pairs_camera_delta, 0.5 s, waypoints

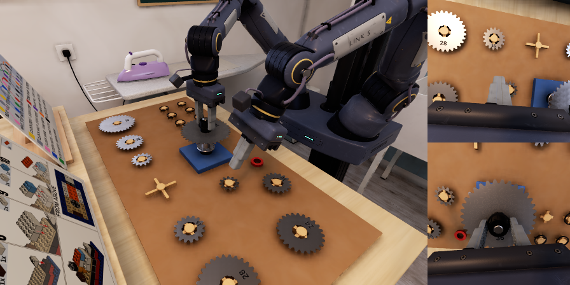R -24 -59 702, -1 83 55, -68 -41 61, 41. L 49 44 520, -39 82 42, -56 -57 60, 0. Base. Camera 482, 0 -83 -56

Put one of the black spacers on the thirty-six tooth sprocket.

R: position x=+0 y=+9 z=+7 rotation rx=+0.1 ry=+0.0 rz=+0.0 grip=-10 | L: position x=+0 y=+0 z=+0 grip=+1 | base forward=+0 left=+0 turn_left=+0.0
